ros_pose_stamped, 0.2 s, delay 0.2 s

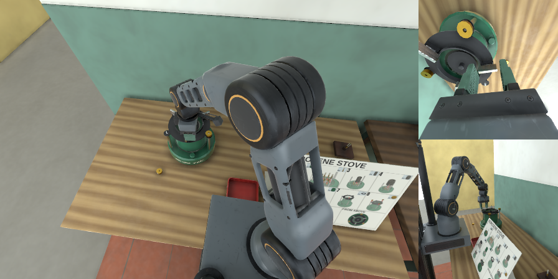R 386 307 235, -1 0 -100, -99 -11 1, 43. Base. Head 9 58. Camera 7 177 820, 52 8 -85, 16 -99 0
pose: {position: {x: 0.3856, y: 0.3070, z: 0.2352}, orientation: {x: 0.744, y: -0.668, z: -0.001, w: 0.004}}
gripper: {position: 0.0430}
base: {forward: 0.0000, left: 0.0000, turn_left: 0.000}
head: {pan: 0.160, tilt: 1.019}

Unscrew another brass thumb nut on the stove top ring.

pose: {position: {x: 0.4191, y: 0.2502, z: 0.2159}, orientation: {x: 0.497, y: -0.868, z: 0.001, w: 0.003}}
